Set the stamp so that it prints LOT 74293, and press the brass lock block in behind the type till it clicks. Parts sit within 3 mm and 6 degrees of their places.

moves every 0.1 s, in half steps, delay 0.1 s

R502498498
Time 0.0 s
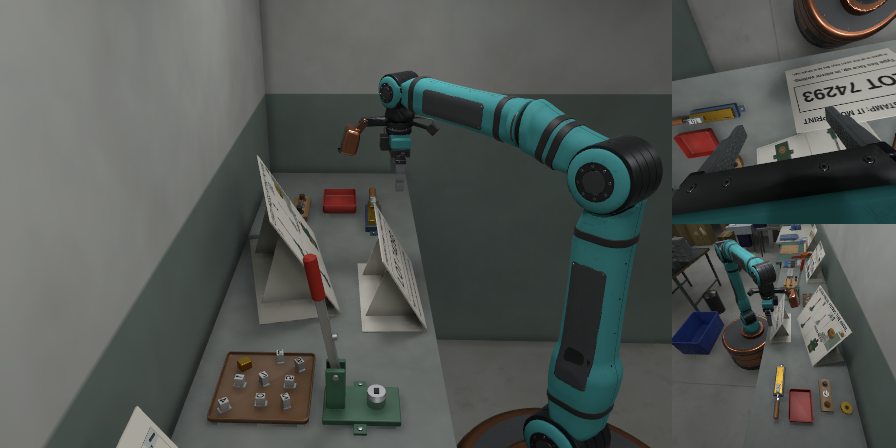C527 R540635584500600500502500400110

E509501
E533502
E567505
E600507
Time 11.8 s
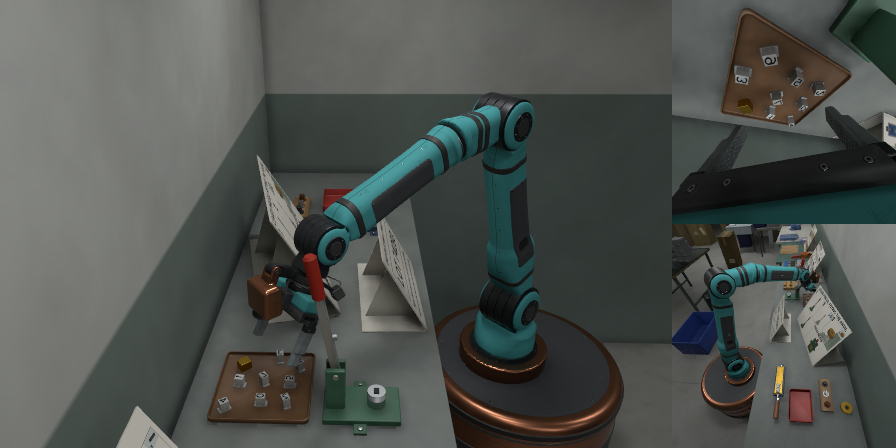C527 R470674467459585468562500422109

R481514498501506498460
R475522496502508497460
R480528497502508497465
R487532498502508497500
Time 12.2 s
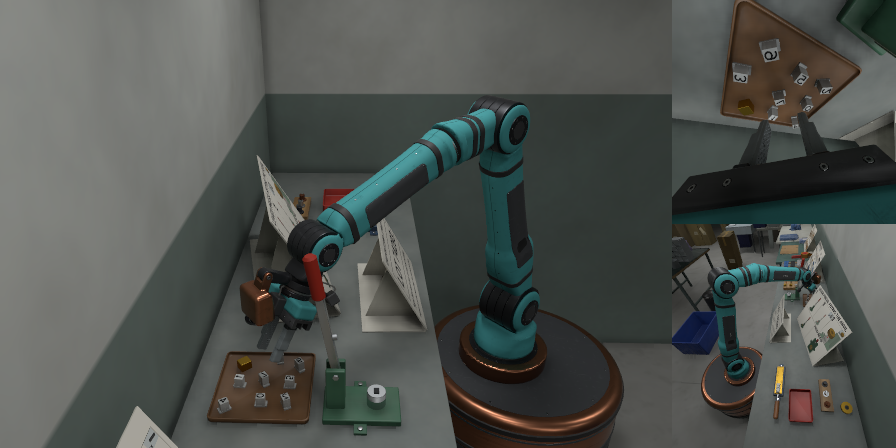C527 R466677466459586470559500419028

R496524499
R500514500
R502506501500502500500
hold
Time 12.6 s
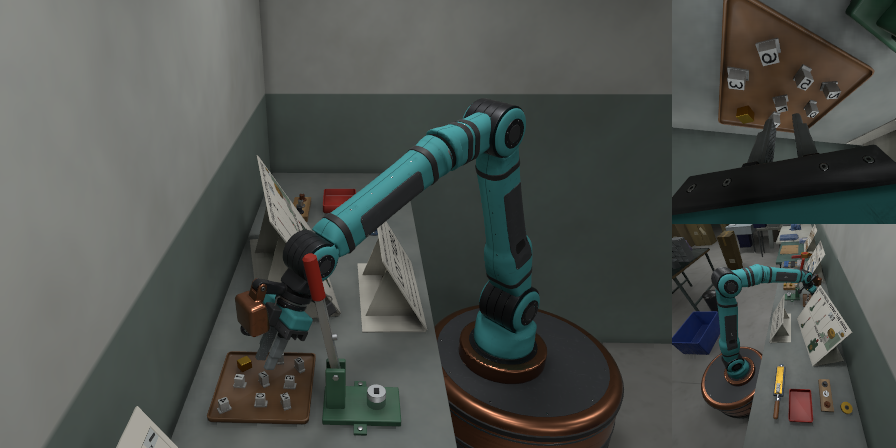C527 R465682465460587472556500417024

hold
hold
R502508504
R501520503
R501530503
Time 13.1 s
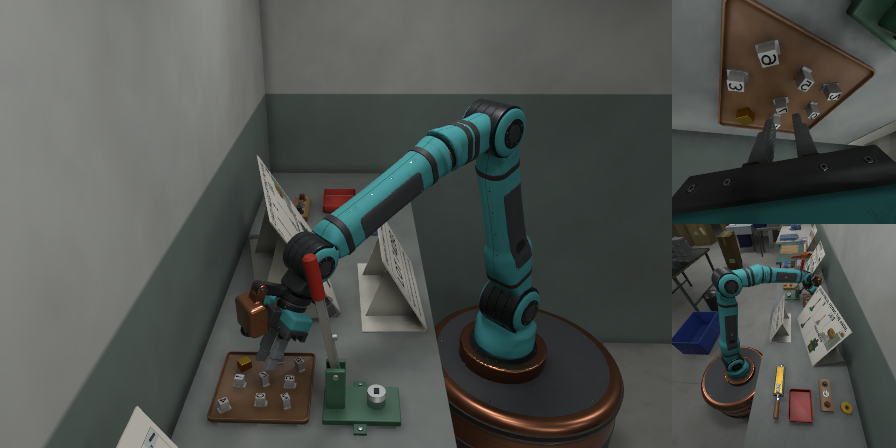C527 R465683465460587473556500417024

R502532501
R502526501
R502518501
hold
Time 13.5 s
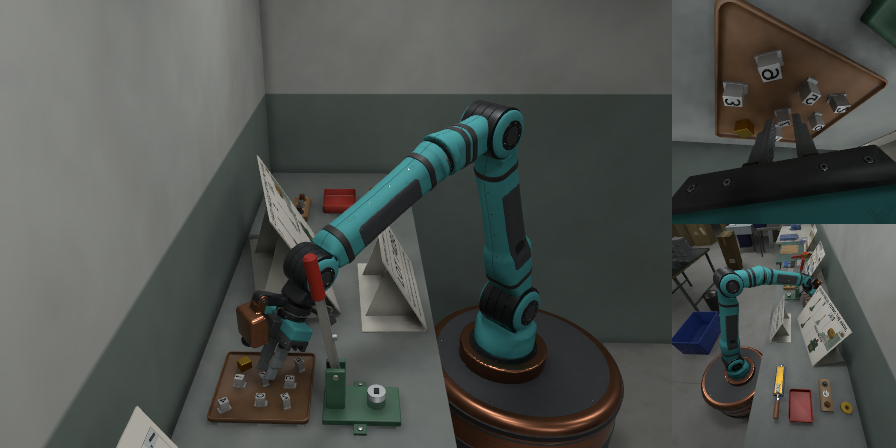C527 R465689465460587473556500417024

R502502504
hold
R502498501500500500485
hold
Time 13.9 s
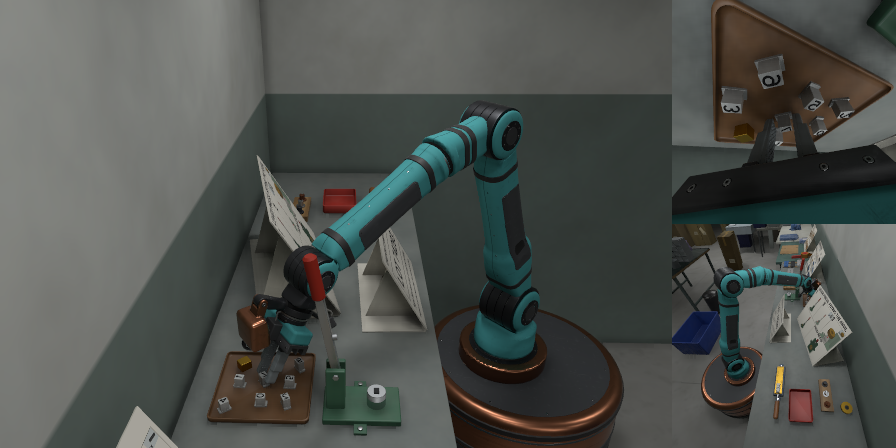C527 R465691466460587473556500417024

hold
hold
R502496501500500500493
R502488501
R501478503
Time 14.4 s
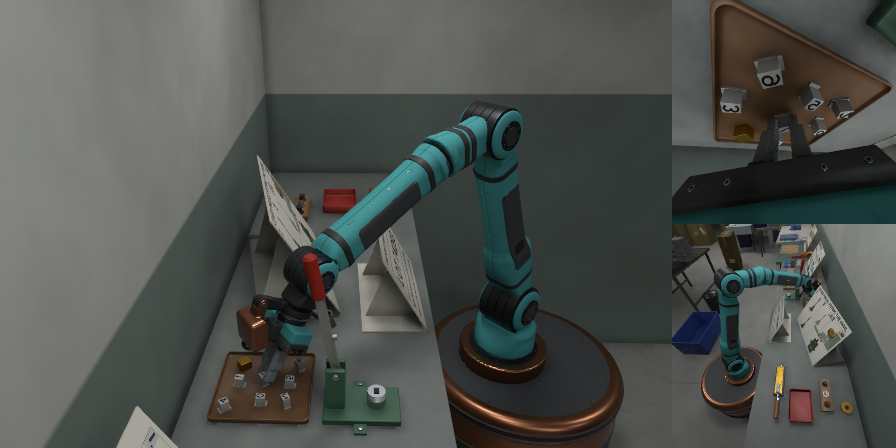C527 R465691465460587473556500417016

R502464504
R502456504
R502456501
R502466501
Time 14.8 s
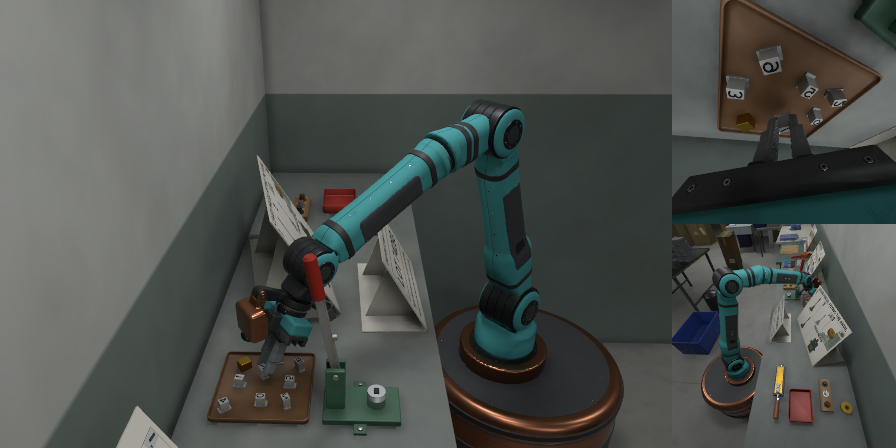C527 R465685466460587473556500417016

R502480501
hold
hold
hold
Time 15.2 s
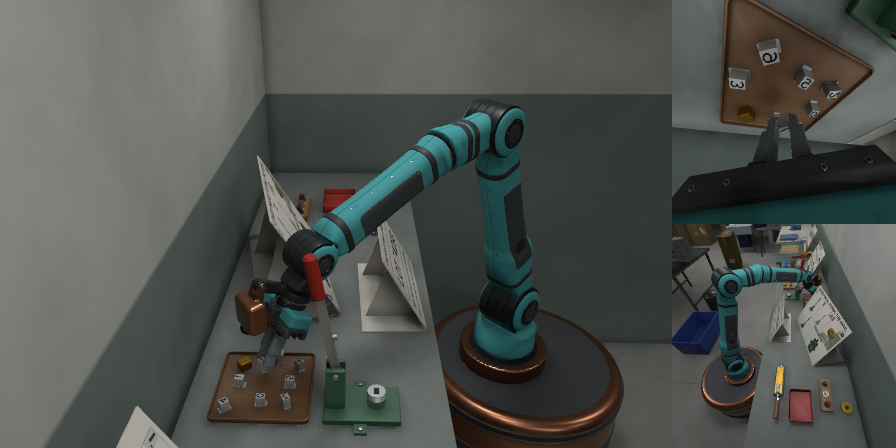C527 R465682466460587473556500417016

R509490508500502500500
R518478520500504500500
R538458540501508498500
R553442561499514497500
R567428581498520496500
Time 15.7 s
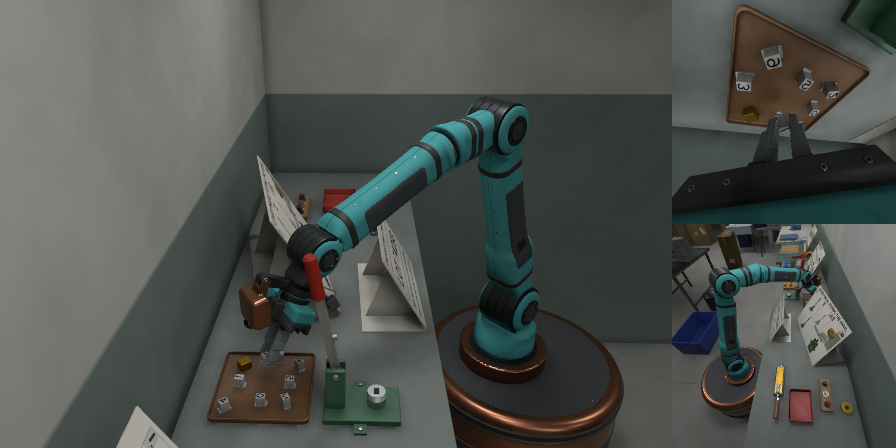C527 R468679469459588474554500416016

R571420595496524495500
R572420605493528492500
R571426612491530491500
R565434617487534490500
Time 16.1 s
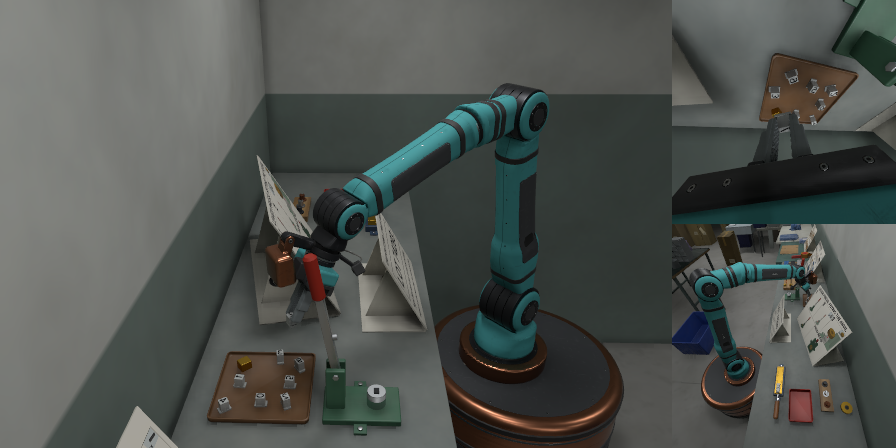C527 R480665485458588477541496409016

R559440624487536490500
R549450630486540491500
R542460636488542491500
R538470638487546491500
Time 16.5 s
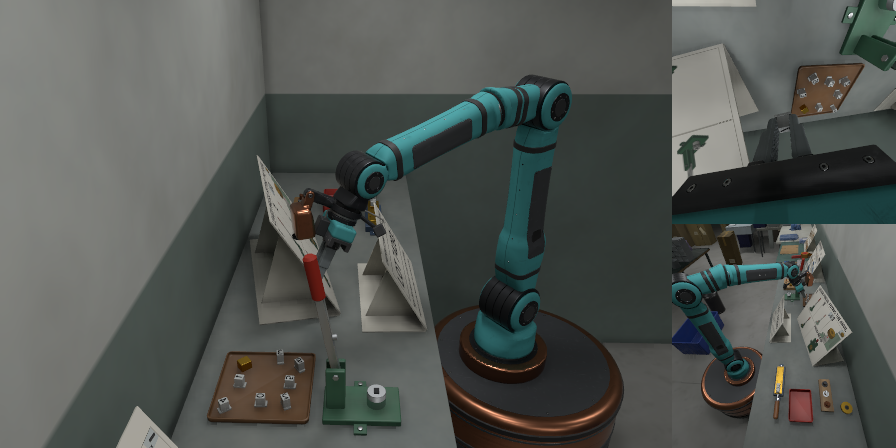C527 R491654507459588478519485403016

R534474640489548493500
R532482642490550493500
R532486641492550492500
R531490641493552493500
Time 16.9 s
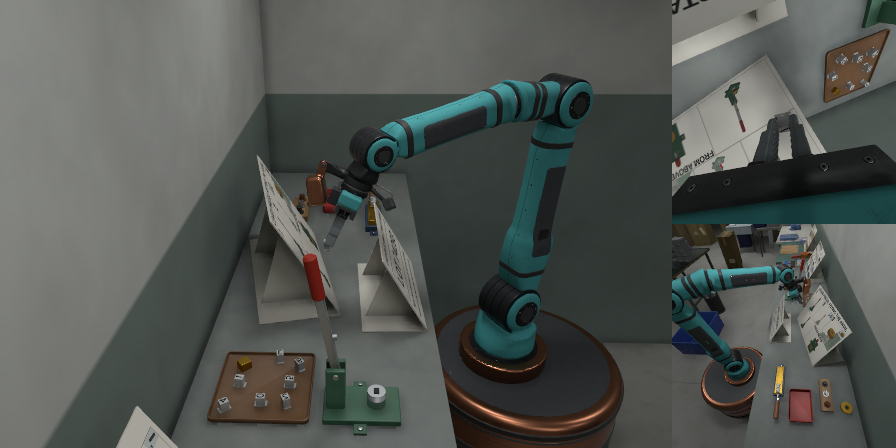C527 R498650532457589483489477403016

R533490638493552493500
R535492638492554494500
R535494638492554495500
R538498637496556495500
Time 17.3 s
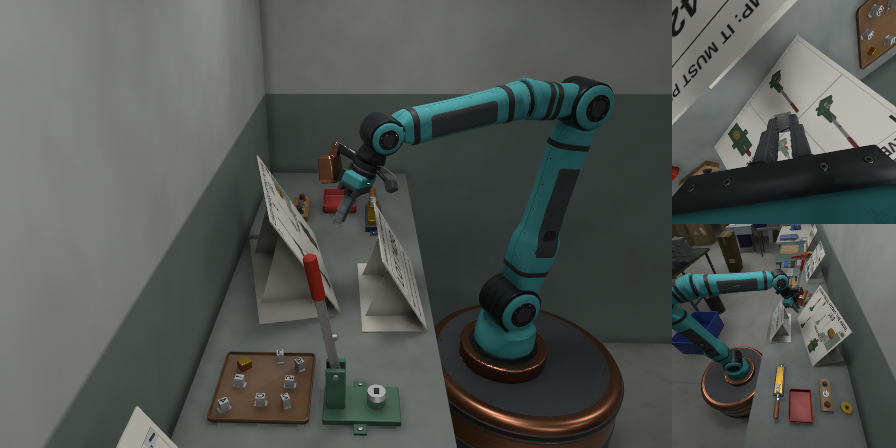C527 R504648557457590492458472414016

R538498636500558496500
R539502635505560494500
R541504633510560491500
R542510629518560487500
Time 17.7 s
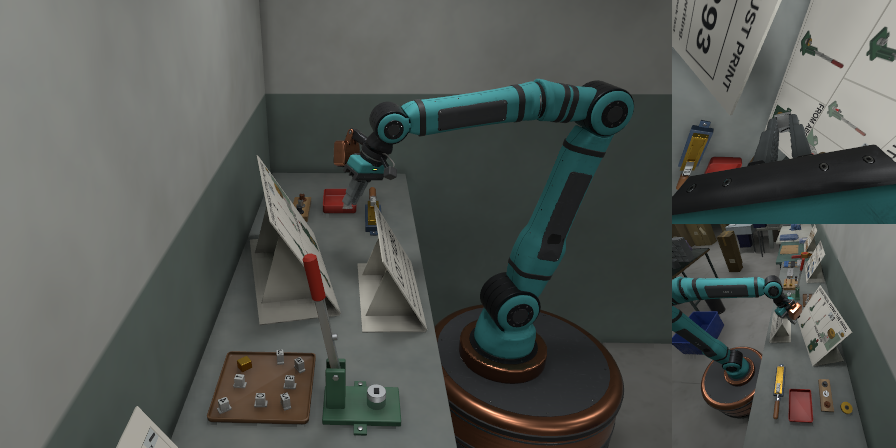C527 R511648585460592507426473438016

R542514626524560485500
R544522622528558482500
R545530619528558481500
R548540612525556480500
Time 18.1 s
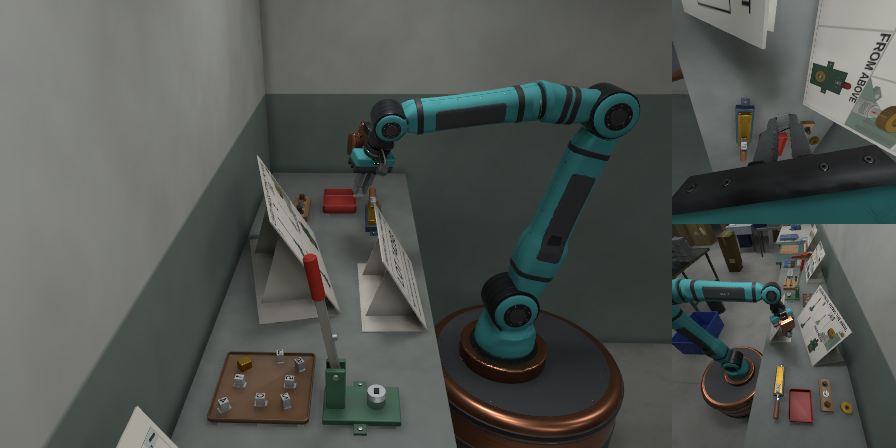C527 R518651605473592528408484463016

R547548605524552482500
R545552587519542486500
R537552569513534490500
R525542546508522495500
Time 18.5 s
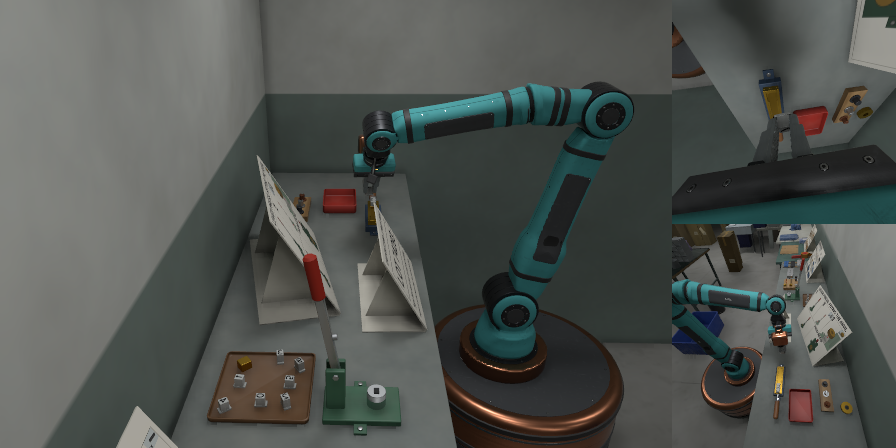C527 R527660624495589546400498493016

R516530526504514498500
R508514512
hold
hold
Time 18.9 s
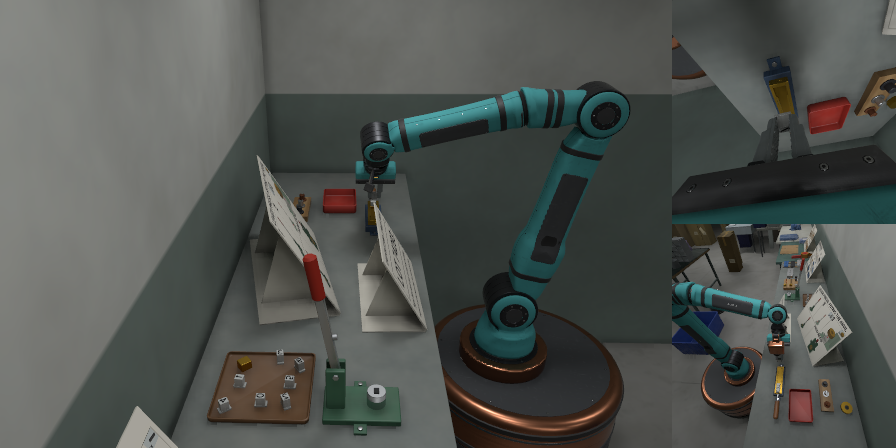C527 R530666631502587549400500504016

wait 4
R502500498
hold
hold
hold
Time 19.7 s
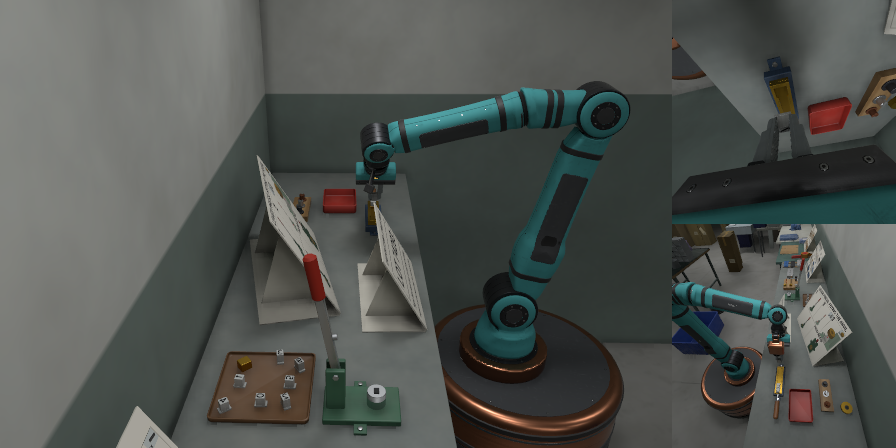C527 R530666631503587549400500504016

R502504504
R502516508
R503534512
R503548516
R501554514
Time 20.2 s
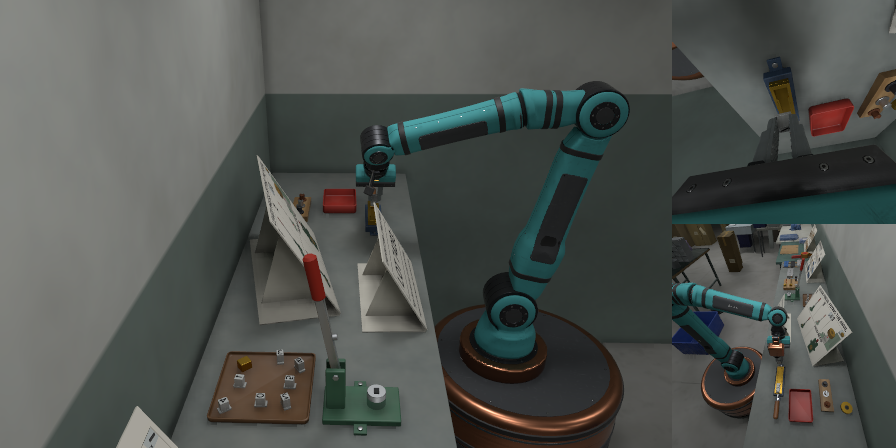C527 R530669632503587549400501504016

R502552510
R502540504
R502526502
hold
